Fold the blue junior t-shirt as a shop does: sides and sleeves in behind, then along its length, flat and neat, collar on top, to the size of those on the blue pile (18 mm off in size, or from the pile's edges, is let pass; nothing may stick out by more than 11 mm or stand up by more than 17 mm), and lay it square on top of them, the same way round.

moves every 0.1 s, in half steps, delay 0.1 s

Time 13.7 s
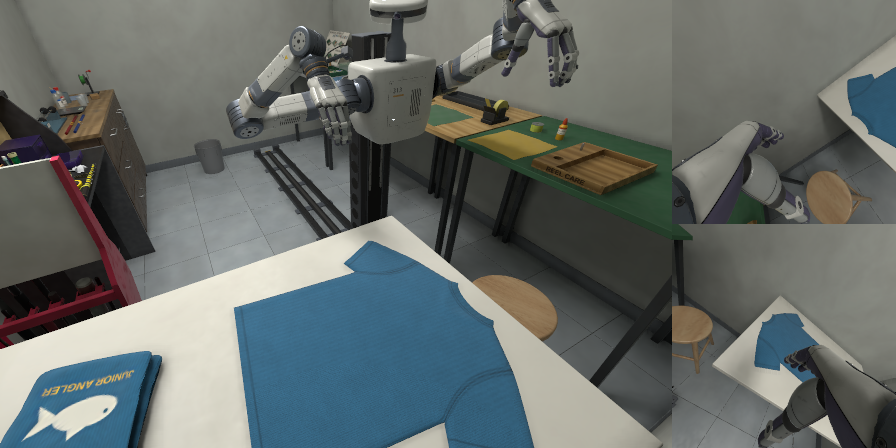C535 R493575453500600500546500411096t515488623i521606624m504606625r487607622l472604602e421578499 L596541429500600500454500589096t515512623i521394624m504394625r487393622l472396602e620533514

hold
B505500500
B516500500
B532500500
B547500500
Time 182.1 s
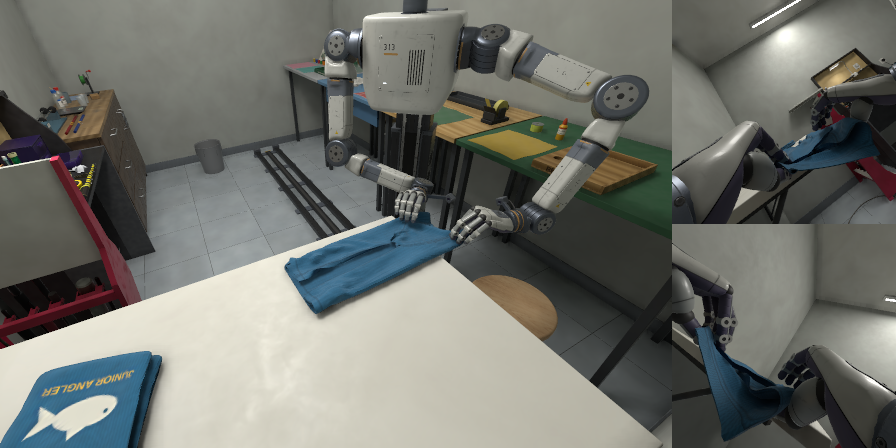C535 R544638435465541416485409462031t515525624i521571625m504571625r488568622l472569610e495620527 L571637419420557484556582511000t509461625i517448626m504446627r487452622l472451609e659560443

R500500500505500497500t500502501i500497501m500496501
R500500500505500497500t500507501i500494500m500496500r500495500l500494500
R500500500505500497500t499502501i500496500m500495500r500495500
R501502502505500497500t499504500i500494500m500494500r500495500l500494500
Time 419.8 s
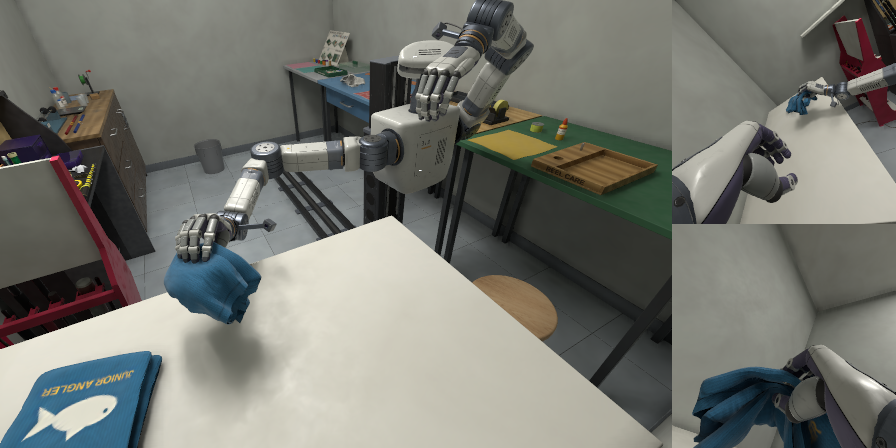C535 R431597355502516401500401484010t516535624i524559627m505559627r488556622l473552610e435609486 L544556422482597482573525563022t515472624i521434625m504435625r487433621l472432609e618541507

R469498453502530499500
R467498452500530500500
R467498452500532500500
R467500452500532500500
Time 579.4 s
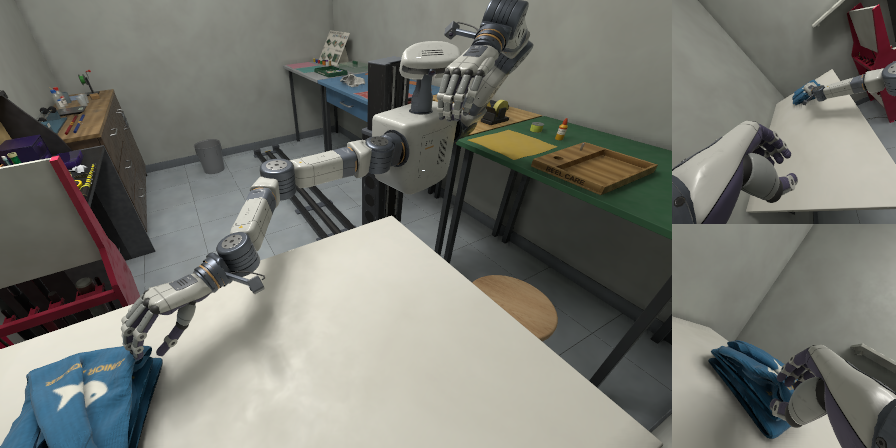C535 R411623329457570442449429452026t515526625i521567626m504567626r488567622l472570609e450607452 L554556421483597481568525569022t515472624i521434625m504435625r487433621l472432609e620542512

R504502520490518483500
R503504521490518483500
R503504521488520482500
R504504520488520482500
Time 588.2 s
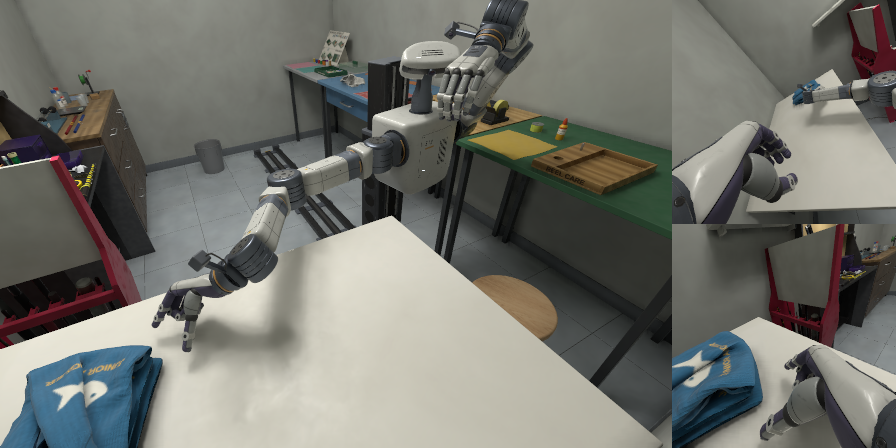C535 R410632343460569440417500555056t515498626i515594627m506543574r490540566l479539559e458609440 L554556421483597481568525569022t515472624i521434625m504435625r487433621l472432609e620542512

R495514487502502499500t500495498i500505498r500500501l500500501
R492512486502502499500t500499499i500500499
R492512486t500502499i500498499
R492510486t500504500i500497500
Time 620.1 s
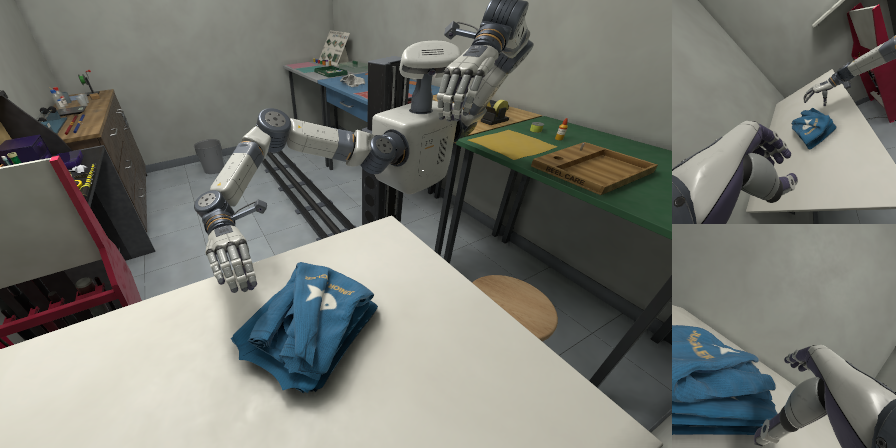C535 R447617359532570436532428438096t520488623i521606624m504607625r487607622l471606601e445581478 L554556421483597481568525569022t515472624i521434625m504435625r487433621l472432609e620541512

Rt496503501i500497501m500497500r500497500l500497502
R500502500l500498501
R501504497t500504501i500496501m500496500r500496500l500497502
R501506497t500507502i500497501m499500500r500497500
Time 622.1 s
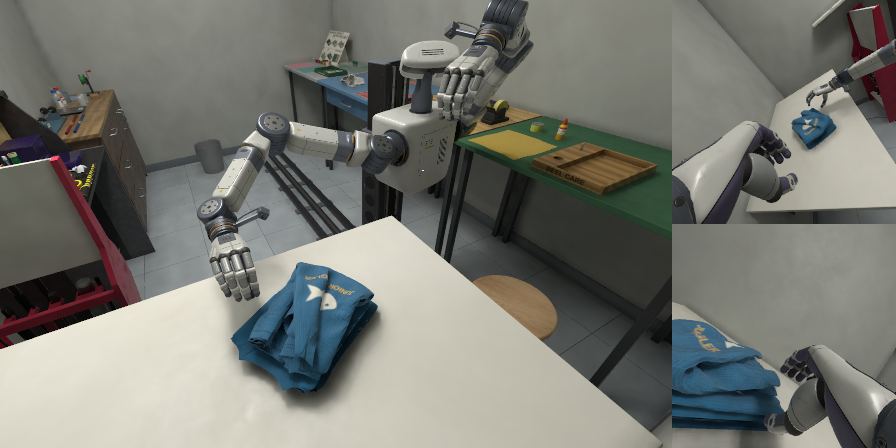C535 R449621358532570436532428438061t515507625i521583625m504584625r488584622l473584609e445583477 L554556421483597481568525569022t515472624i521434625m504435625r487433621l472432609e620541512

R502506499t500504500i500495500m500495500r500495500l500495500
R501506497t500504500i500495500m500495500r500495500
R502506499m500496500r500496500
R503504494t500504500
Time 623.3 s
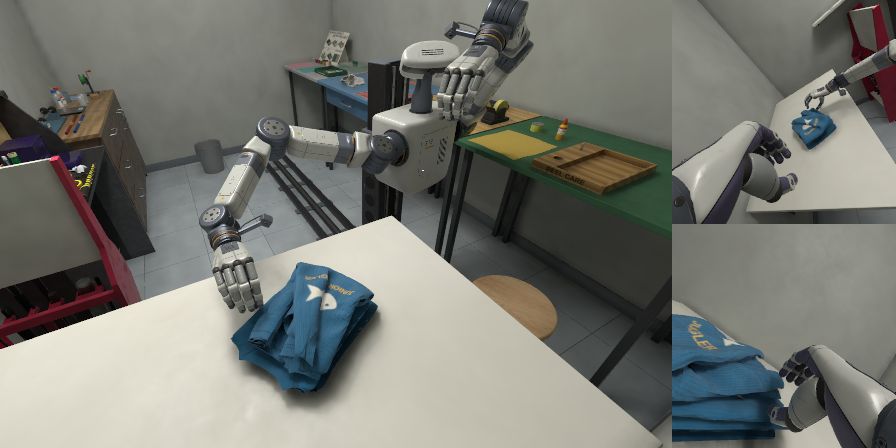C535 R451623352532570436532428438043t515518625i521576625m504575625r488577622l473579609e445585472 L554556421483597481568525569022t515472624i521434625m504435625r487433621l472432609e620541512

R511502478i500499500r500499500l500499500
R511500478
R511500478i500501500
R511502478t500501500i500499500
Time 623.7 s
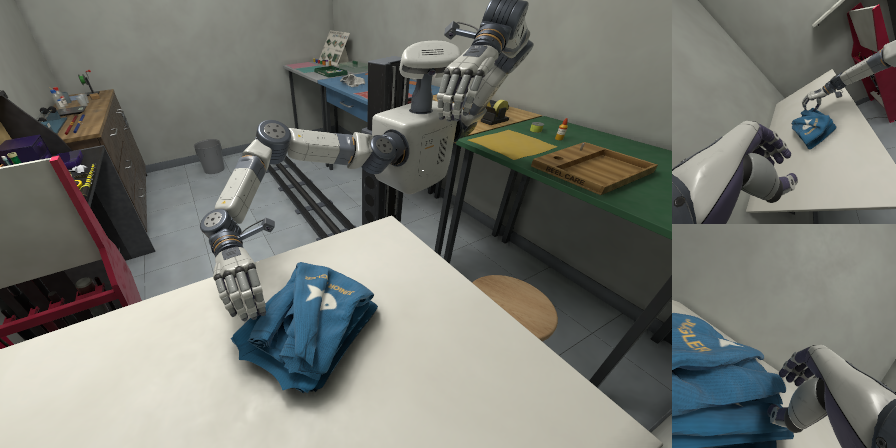C535 R453623347532570436532428438043t515518624i521576625m504575625r488576622l472578609e446586468 L554556421483597481568525569022t515472624i521434625m504435625r487433621l472432609e620541512

R511502478t500501500i500501500r500499500l500499500
R511500478t500505500i500497500m500499500
R510496481t500501500i500498500l500499500
R511494483t500507499i500496500m500498500
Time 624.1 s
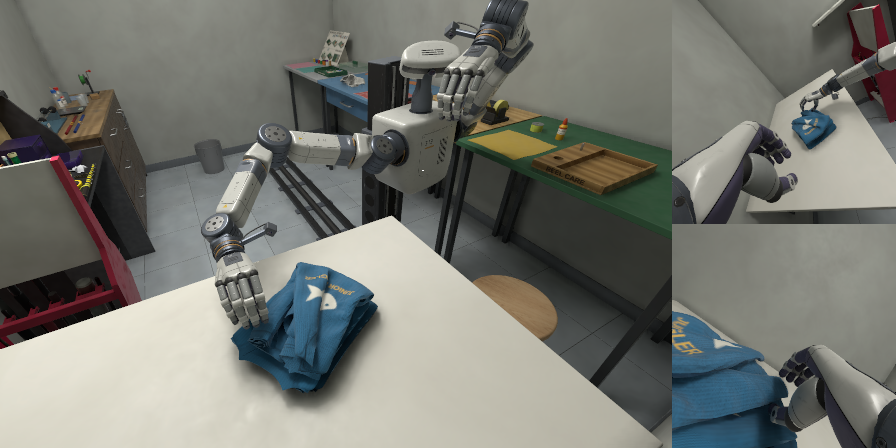C535 R455623344532570436532428438040t515520624i521575625m504575625r488575622l472577609e447587465 L554556421483597481568525569022t515472624i521434625m504435625r487433621l472432609e620541512

R509494483t500499500i500499500r500499500l500499500
R507494484t500499500
R507496484r500499500l500499500
R507498487t500499500
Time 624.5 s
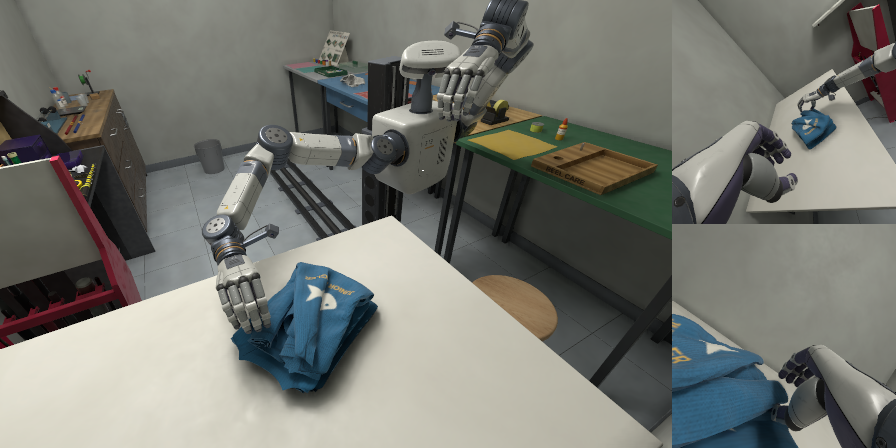C535 R457622341532570436532428438037t515521624i521573625m504573625r488574622l472576609e448588462 L554556421483597481568525569022t515472624i521434625m504435625r487433621l472432609e620541512

R508498489
hold
hold
R499500498
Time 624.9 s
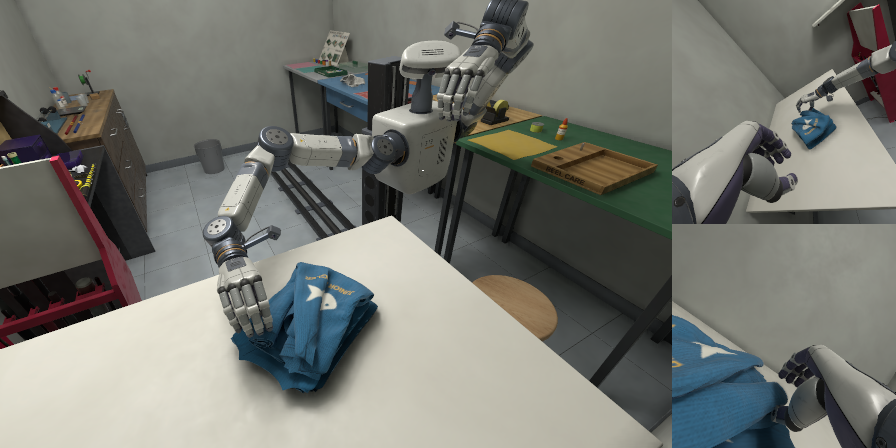C535 R458622339532570436532428438038t515520624i521573625m504573625r488574622l472576609e448588461 L554556421483597481568525569022t515472624i521434625m504435625r487433621l472432609e620541512

hold
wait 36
Rt500504500i500498500m500499500r500494500l500494500
R501502502t501518496i500491498m500495499
Rt500508499i500496500m500498500
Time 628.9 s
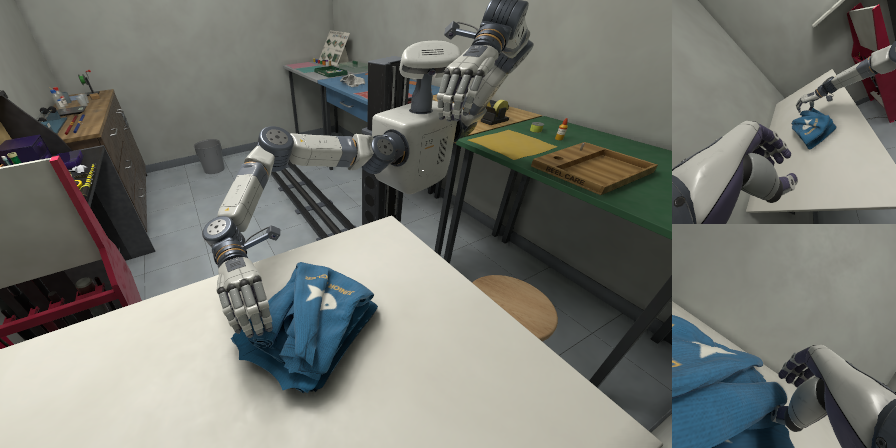C535 R458622339532570436532428438037t515521624i521573625m504573625r488573622l472575609e448588461 L554556421483597481568525569022t515472624i521434625m504435625r487433621l472432609e620541512

Rt502521494i500489498m500493499r500497500l500497500
Rt499491502i500504501m500500501r500502500l500502500
Rt499492503i500503501r500499500l500499500
R498500501i500504502m500500501r500501500l500501500
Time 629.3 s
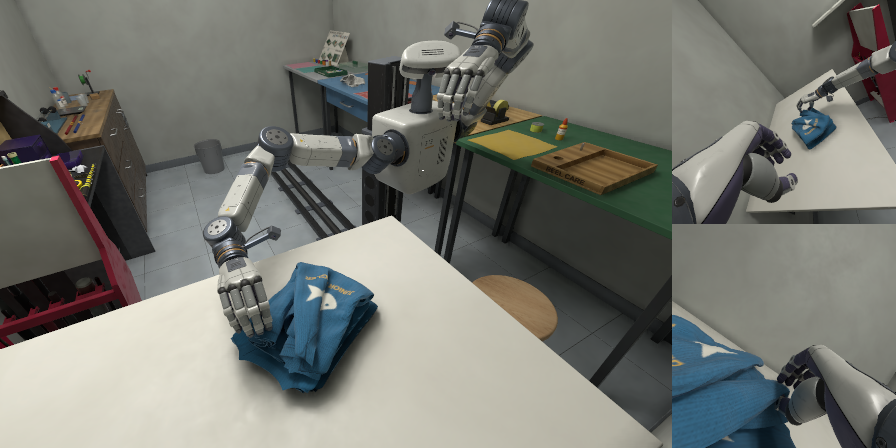C535 R458622339532570436532428438013t516538621i521564624m504568625r488568622l472570609e448588461 L554556421483597481568525569022t515472624i521434625m504435625r487433621l472432609e620541512

Rt500499501i500497500m500496500r500497500l500497500
R498502501t501511497i500494499m500496499r500495500l500495500
Rt500503500i500497500m500497500r500498500l500498500
Rt501511497i500495499m500498499r500495500l501495500
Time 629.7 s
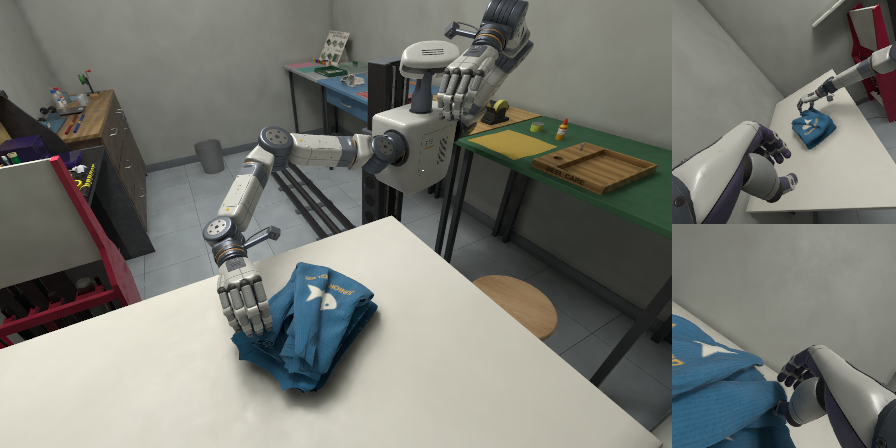C535 R458622339532570436532428438022t515529624i521565625m504566625r488566622l472568609e448588461 L554556421483597481568525569022t515472624i521434625m504435625r487433621l472432609e620541512

R501502502t500499501i500498500m500497500r500498500l501498500
Rt501512497i500493498m500496499r500495500l500495500
Rt499496502i500500501m500498501r500500499l500501500
Rt501508498i500496499m500498500r500496500l500497500
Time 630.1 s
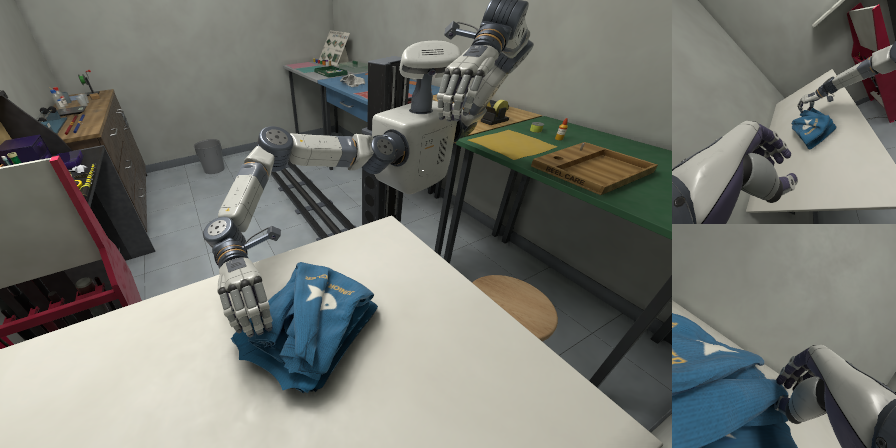C535 R458622339532570436532428438012t516535623i521561624m504563625r488562622l473564609e448588461 L554556421483597481568525569022t515472624i521434625m504435625r487433621l472432609e620541512

Rt502516493i500491497m500495498l500496500
Rt503528487i499484494m500492496r500495500l500495500
R498500501t502520490i499488495m500493497
Rt504528484i499482493m500492497
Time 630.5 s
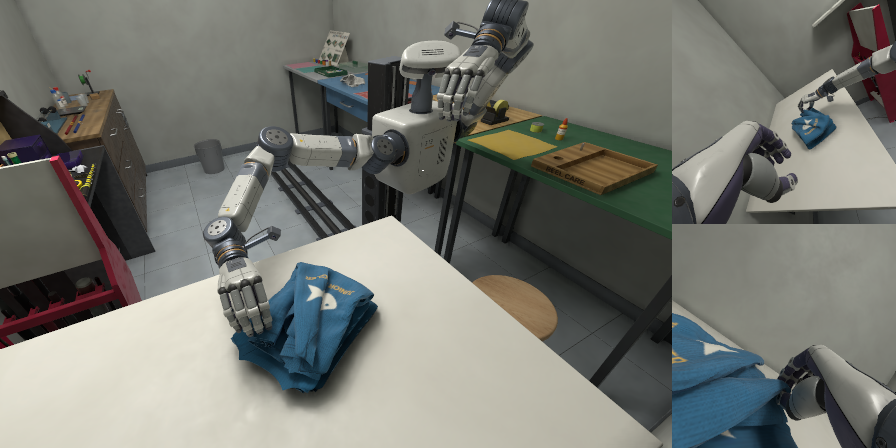C535 R458622339532570436532428438000t516543621i521558624m504559623r488558622l472560609e448588461 L554556421483597481568525569022t515472624i521434625m504435625r487433621l472432609e620541512

R498502501t505531481i500480491m500491497l500499500
Rt505532481i499479491r500499500l500498500
R501502502i496479490m501490496r500498500
R501502502i490483493m501491497r500497500l500497500
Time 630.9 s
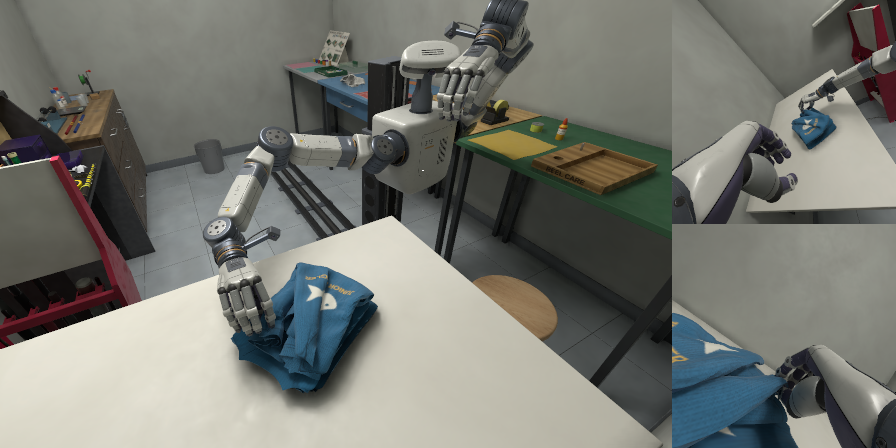C535 R458623340532570436532428438000t516551618i530555623m504556623r488556621l472558609e448588461 L554556421483597481568525569022t515472624i521434625m504435625r487433621l472432609e620541512

Ri490483493m501490496r500497500
Ri491482492l500498500
Rt506523485i491481491m501489495r500498500l500498500
Rt506524485i491481491m501488495
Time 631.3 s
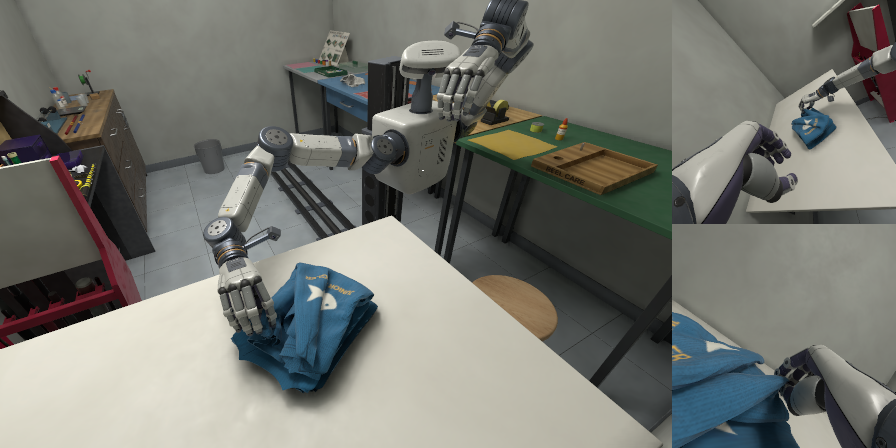C535 R458623340532570436532428438000t515554617i529554624m503557624r488553621l472555609e448588461 L554556421483597481568525569022t515472624i521434625m504435625r487433621l472432609e620541512

Ri493479490
Ri494477489m502486493r500499500l501499500
Rt509524484i496475488m503485492r500499500l501498500
hold
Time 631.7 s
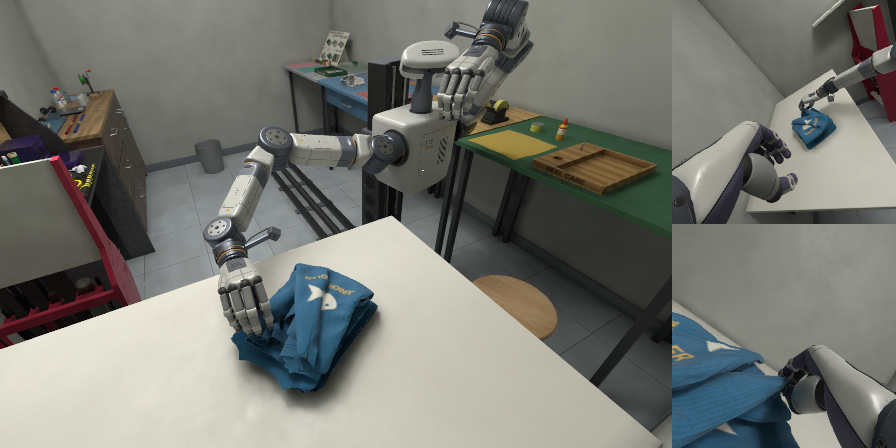C535 R458623340532570436532428438000t511555617i523557625m502559626r488552622l472554609e448588461 L554556421483597481568525569022t515472624i521434625m504435625r487433621l472432609e620541512

Rr500499500l500499500
hold
Rm501483492
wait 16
R497500502
R493500504500502500500
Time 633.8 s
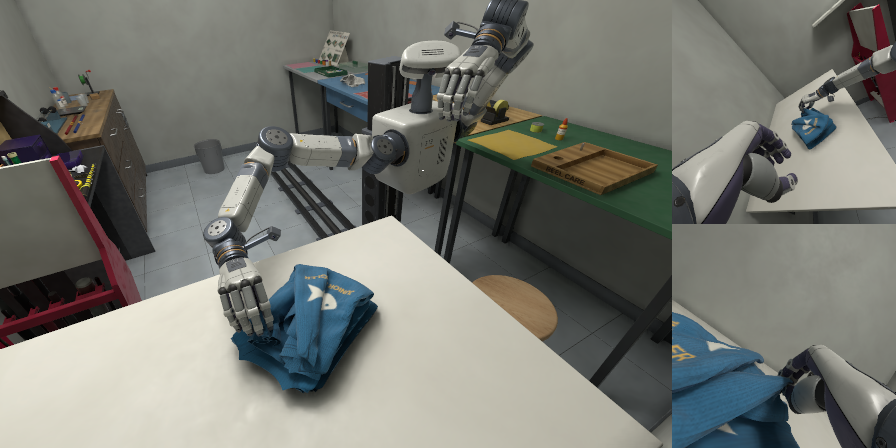C535 R458623340532570436532428438000t511555617i523556625m504561627r488550622l472552609e448588461 L554556421483597481568525569022t515472624i521434625m504435625r487433621l472432609e620541512

R490500506500504500500
R490500506500506500500
R490500506
R490500506500504500500
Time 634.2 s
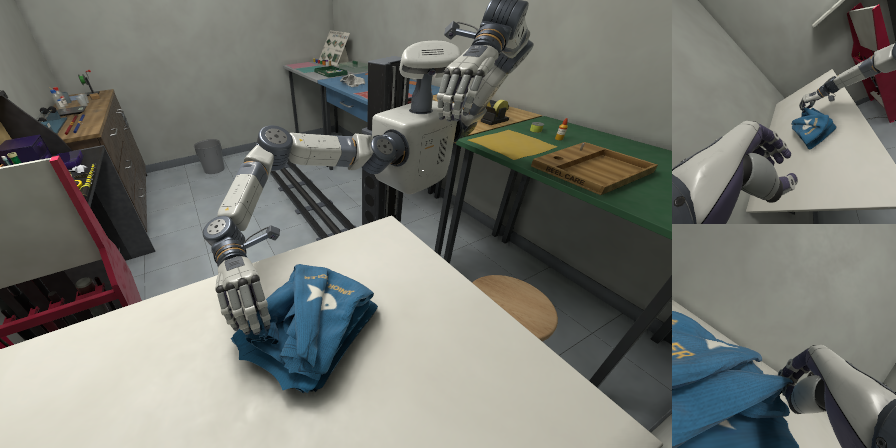C535 R456623341531570435530428437000t511555617i523556625m504561627r488550622l472552609e447588463 L554556421483597481568525569022t515472624i521434625m504435625r487433621l472432609e620541512

R488502507500506500500
R487502510500506500500
R485502511500506500500
R487500510500506500500
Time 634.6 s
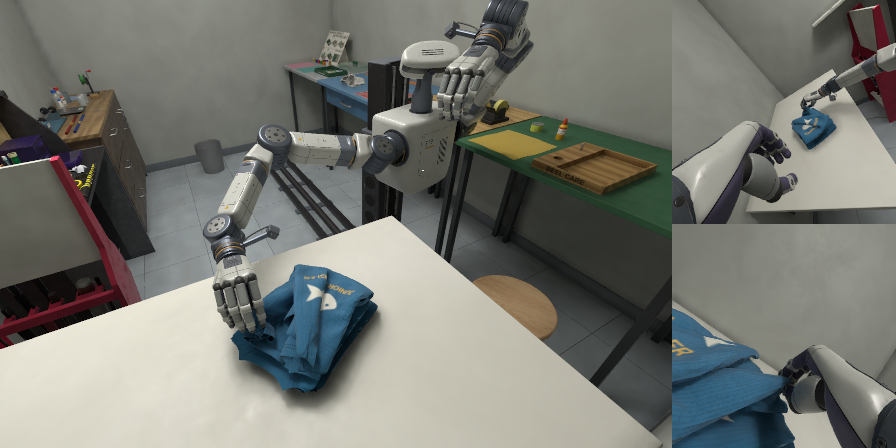C535 R454623342528570434528428436000t511555617i523556625m504561627r488550622l472552609e447588465 L554556421483597481568525569022t515472624i521434625m504435625r487433621l472432609e620541512

R489502509502506499500
R487504510500506500500
R487506510500506500500
R489506509
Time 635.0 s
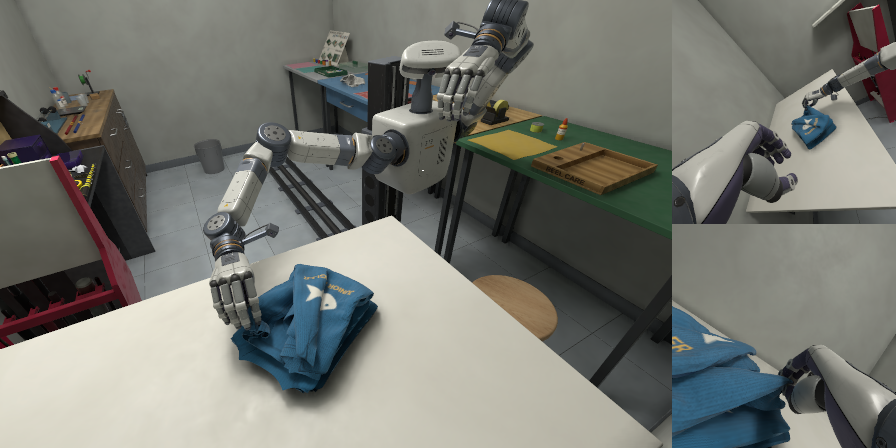C535 R451623344526570433525428435000t511555617i523556625m504561627r488550622l472552609e446587467 L554556421483597481568525569022t515472624i521434625m504435625r487433621l472432609e620541512

R490504508500504500500
R490506508500504500500
R492506507500504500500
R494504506500504500500
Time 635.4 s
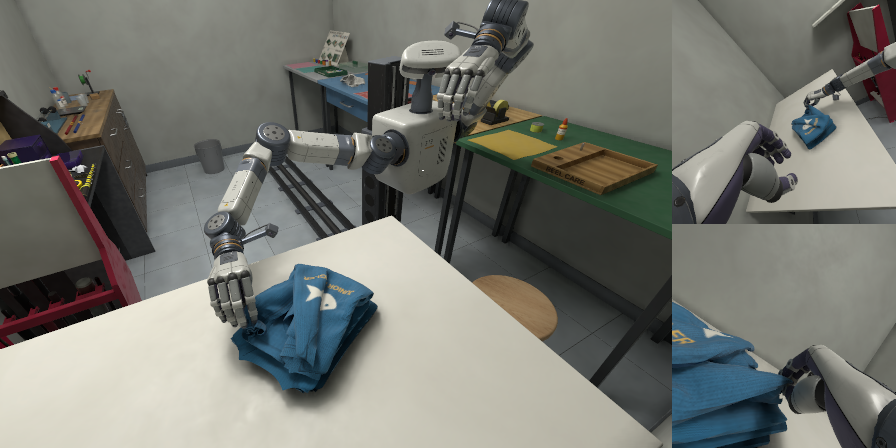C535 R449624345524570432524428435000t511555617i523556625m504561627r488550622l472552609e445588469 L554556421483597481568525569022t515472624i521434625m504435625r487433621l472432609e620541512

hold
hold
hold
R496502500
R496502500500502500500
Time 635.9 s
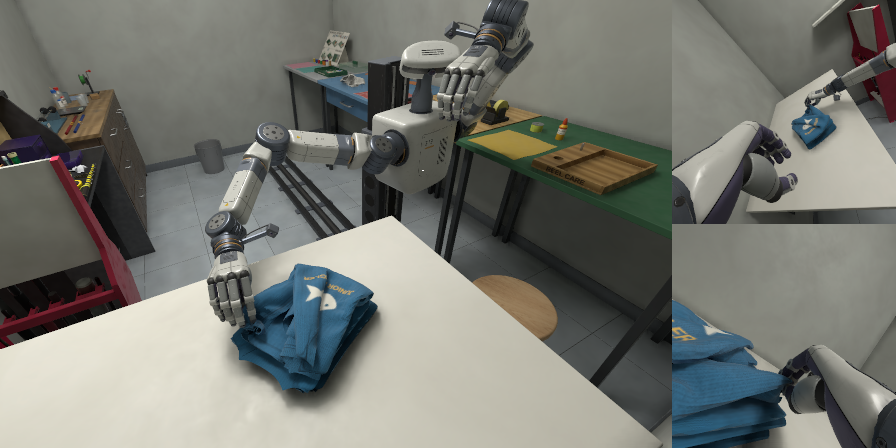C535 R448625346523570432523428434000t511555617i523556625m504561627r488550622l472552609e445588470 L554556421483597481568525569022t515472624i521434625m504435625r487433621l472432609e620541512

R494504501
R494504501500504500500
R492504502
R494504501500504500500
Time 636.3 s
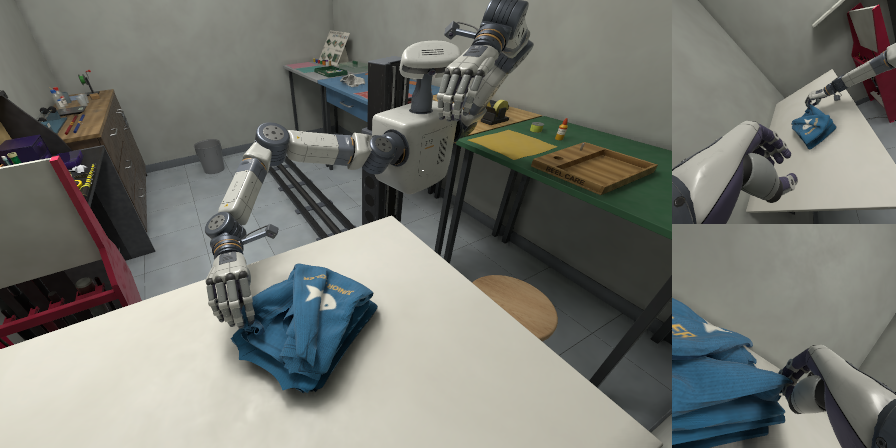C535 R447626346522570432522428434000t511555617i523556625m504561627r488550622l472552609e445589471 L554556421483597481568525569022t515472624i521434625m504435625r487433621l472432609e620541512

R494504501
R496504500t509523485
R496502500t507514492i497481492m501486493r500502500l500502500
R498502501t505494502i498494497m500494496r500507500l499506500
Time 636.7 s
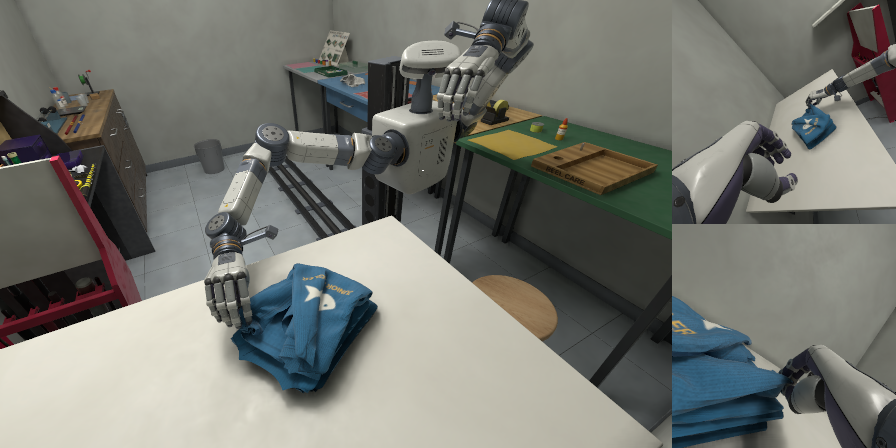C535 R446626346521570431521428434000t511555617i523556625m504561627r488550622l472552609e444589471 L554556421483597481568525569022t515472624i521434625m504435625r487433621l472432609e620541512

R497500504t503479507i497503500m500499498r500509500l500509500
Rt503476508i494506501m500500498r500509500
Rt505470508i496510500m501503498r500508500l501508500
R499500503t504479503i497507499l500506500
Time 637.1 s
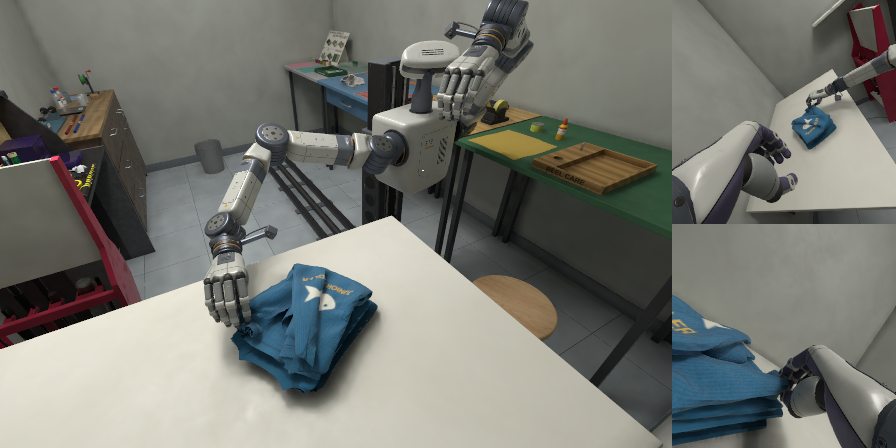C535 R446626347521570431521428434003t513541622i522559626m504560626r488559621l472560609e444589471 L554556421483597481568525569022t515472624i521434625m504435625r487433621l472432609e620541512

Rt501487501i499507500m500506500r500506500l500508500
R497504504t501488500i501504500r500505500
Rt500486500i501505500m500506500r500506500l500506500
R497504504t500484500i501505500m500505500r500506500l500505500
